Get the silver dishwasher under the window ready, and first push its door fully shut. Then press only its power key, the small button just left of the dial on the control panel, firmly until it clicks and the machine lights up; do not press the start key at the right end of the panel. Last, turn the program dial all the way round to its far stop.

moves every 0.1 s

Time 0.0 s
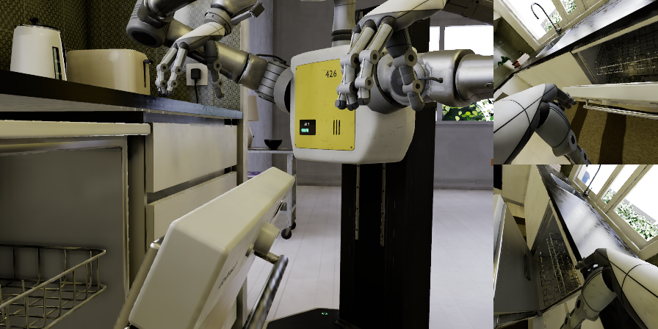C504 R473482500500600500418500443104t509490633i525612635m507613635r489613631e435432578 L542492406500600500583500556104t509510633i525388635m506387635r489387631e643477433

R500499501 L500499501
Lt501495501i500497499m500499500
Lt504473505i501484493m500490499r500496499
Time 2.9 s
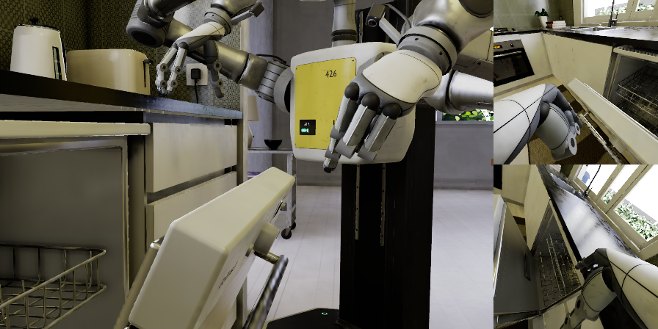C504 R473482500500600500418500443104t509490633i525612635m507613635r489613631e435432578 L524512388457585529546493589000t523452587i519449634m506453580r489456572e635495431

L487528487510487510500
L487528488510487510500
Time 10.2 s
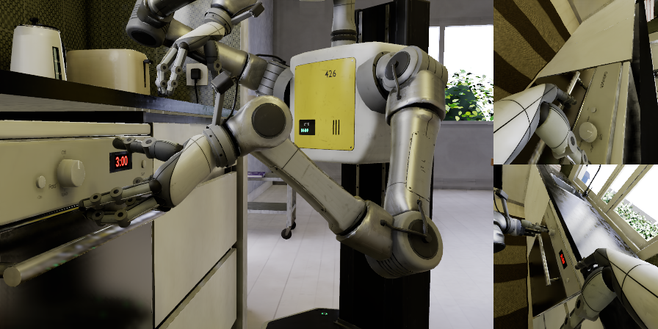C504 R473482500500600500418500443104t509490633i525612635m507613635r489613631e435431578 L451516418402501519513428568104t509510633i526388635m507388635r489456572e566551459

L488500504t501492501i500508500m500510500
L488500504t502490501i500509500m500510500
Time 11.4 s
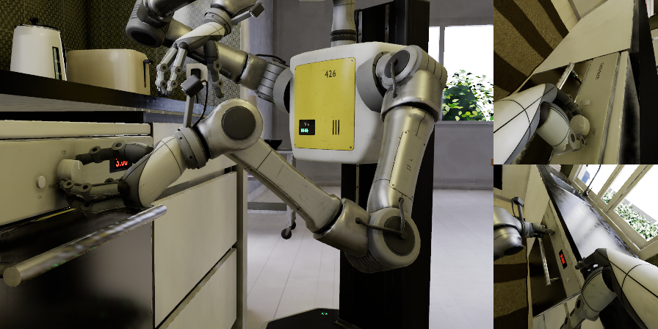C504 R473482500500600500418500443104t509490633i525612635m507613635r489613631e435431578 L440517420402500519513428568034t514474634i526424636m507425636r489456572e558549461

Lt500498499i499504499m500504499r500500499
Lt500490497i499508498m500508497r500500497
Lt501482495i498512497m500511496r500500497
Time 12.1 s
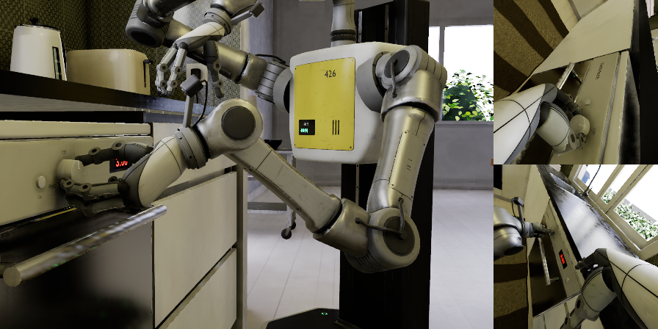C504 R473482500500600500418500443104t509490633i525612635m507613635r489613631e435431578 L440517420402500519513428568031t515473633i526425635m507426635r489456566e558549461

L501498501492500502500t501482495r500499497
L501498501484500503500t501482495r500499497
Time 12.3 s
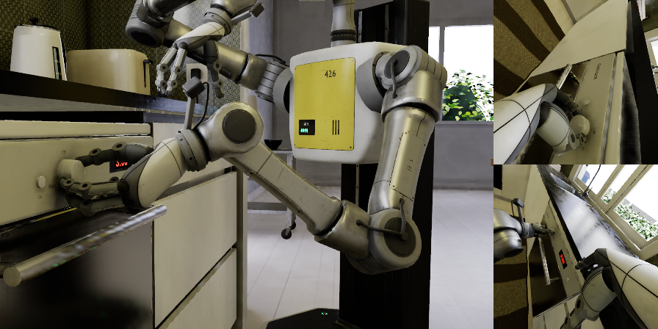C504 R473482500500600500418500443104t509490633i525612635m507613635r489613631e435431578 L440517420402500519514434574031t515473633i526426635m507426635r489456564e559550461

L501498501477500505500t501482495r500499497
L501498501471500507500t501482495e514509506
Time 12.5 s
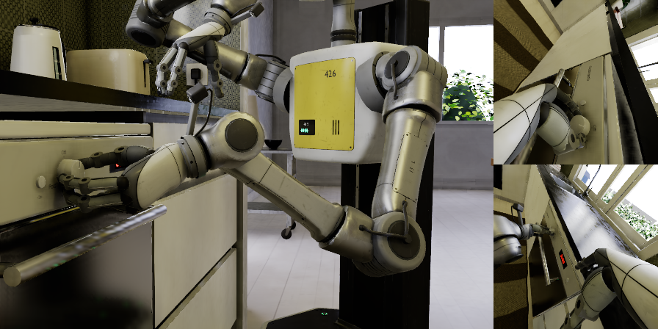C504 R473482500500600500418500443104t509490633i525612635m507613635r489613631e435431578 L440517420402500519516445582031t515473633i526426635m507426635r489455562e561552462

L501497501465500508500t501482495r500499498
L501497501461499509500t501482495
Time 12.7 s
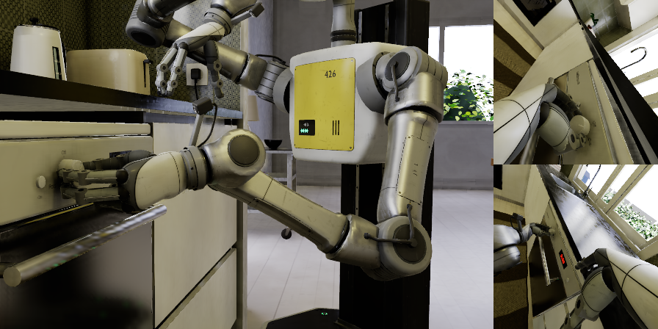C504 R473482500500600501418500443104t509490633i525612635m507613635r489613631e435432578 L440517420402500519518476595031t515474633i526427635m507427635r489455561e564554464

L501497501460499509500t501481495m500511497r500498499
L501497501460500509500t501480495m500510497
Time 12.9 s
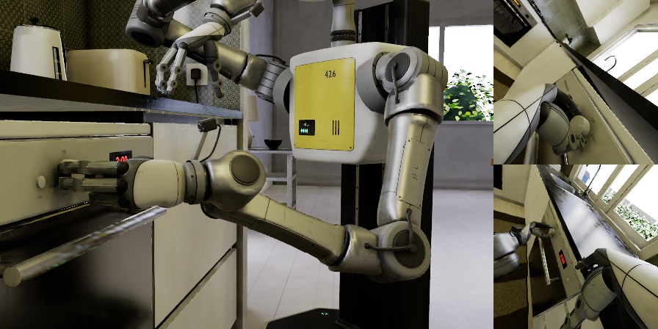C504 R473482500500600500418500443104t509490633i525612635m507613635r489613631e435431578 L440517420402501518518508598031t515474634i526427635m507427635r489453560e566556468

L501497501461500509500t501480495
L501497502461500510500t501479495i498510498
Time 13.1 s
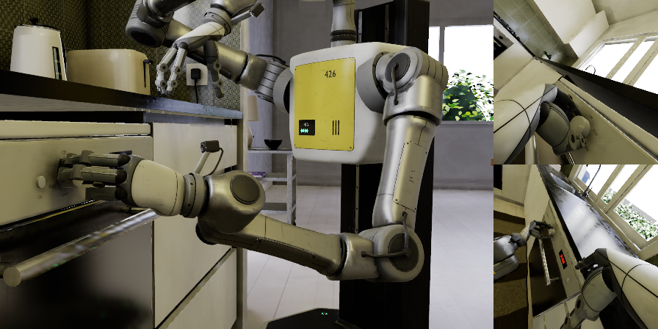C504 R473482500500600500418500443104t509490633i525612635m507613635r489613631e435431578 L440517420402501518517538591031t514474634i526428635m507428635r489453560e564558473

L501498502460500510500t502479495
L501498502460500509500t502479495
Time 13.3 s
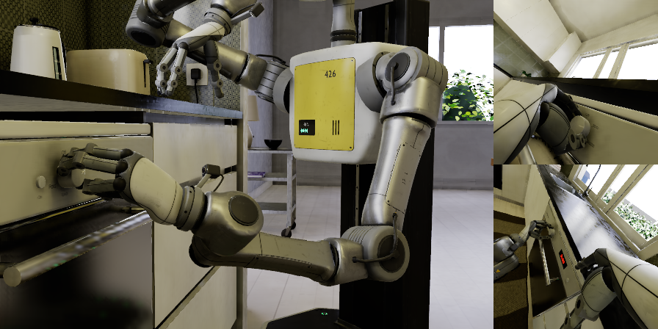C504 R473482500500600500418500443104t509490633i525612635m507613635r489613631e435431578 L440517420402500518514565575031t515474634i525427636m507427635r489453560e559559478

L501498502461501509500t502479495i499510497
L501498502461501509500t501480495
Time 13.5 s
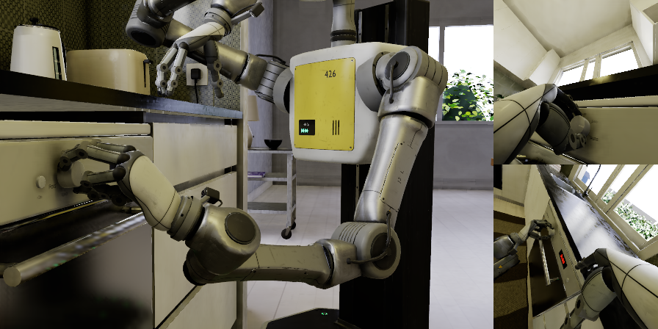C504 R473482500500600500418500443104t509490633i525612635m507613635r489613631e435431578 L440517420402500518510585552031t515474634i526427636m507427635r489453560e555557477

L501498502461500509500t501480495
L501498502461500508500t501481495
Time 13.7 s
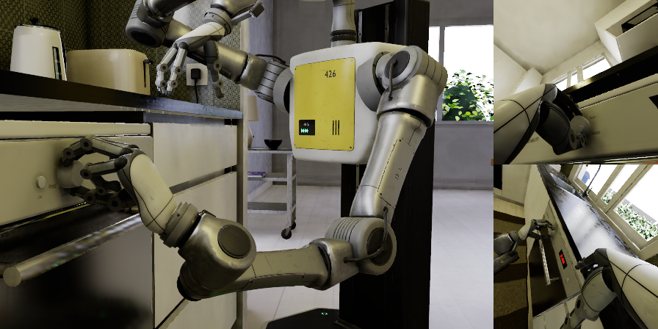C504 R473482500500600500418500443104t509490633i525612635m507613635r489613631e435431578 L440517420402500518504597524031t515474634i526427636m507427635r489453560e552554473

L501498502461501508500t501481495
L501498502460501508500t501481495
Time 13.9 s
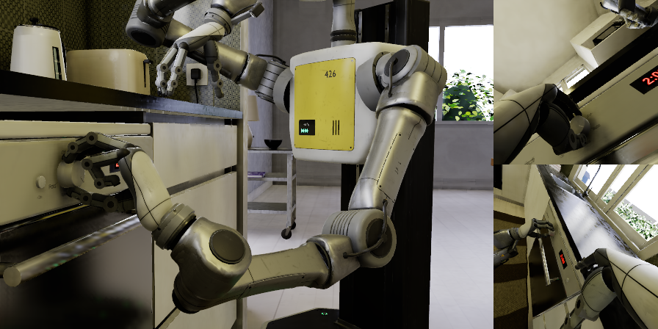C504 R473482500500600500418500443104t509490633i525612635m507613635r489613631e435431578 L440517420402499518498600494031t515474634i526427636m507427635r489453560e550549466

L501498501460501508500t501480494
L501498502460501508500t501480494
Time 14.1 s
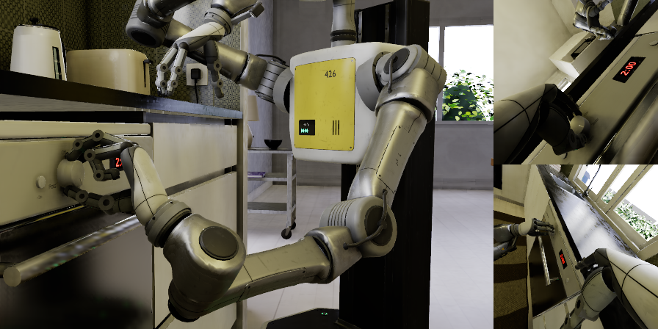C504 R473482500500600500418500443104t509490633i525612635m507613635r489613631e435431578 L440517420402499518492593464031t515474634i526427635m507427635r489453560e547543459

L501498502461500507500t501480494
L500498502461500507500t501480495
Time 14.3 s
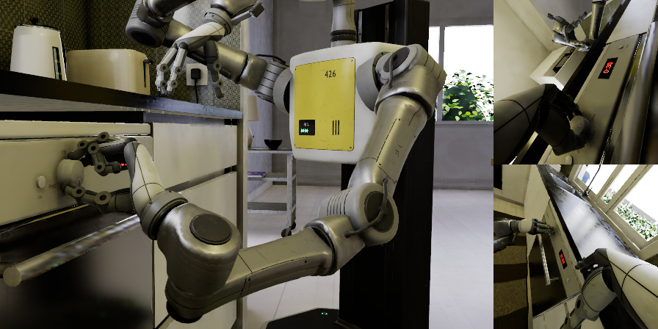C504 R473482500500600500418500443104t509490633i525612635m507613635r489613631e435431578 L440517420402499518488578438031t515474633i526427635m507427635r489453560e546537453

L501498501460501507500t501480495
L501498501460501507500t501480495
